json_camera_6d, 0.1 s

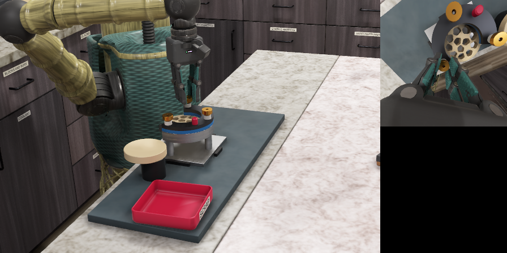R -8 -83 1538, 5 92 40, -92 19 -33, 21. Camera 1700, -5 -92 -40
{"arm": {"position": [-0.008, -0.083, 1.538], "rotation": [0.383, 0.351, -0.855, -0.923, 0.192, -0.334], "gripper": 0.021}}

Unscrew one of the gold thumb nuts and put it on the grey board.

{"arm": {"position": [-0.008, -0.081, 1.538], "rotation": [0.760, 0.231, -0.607, -0.648, 0.336, -0.684], "gripper": 0.000}}
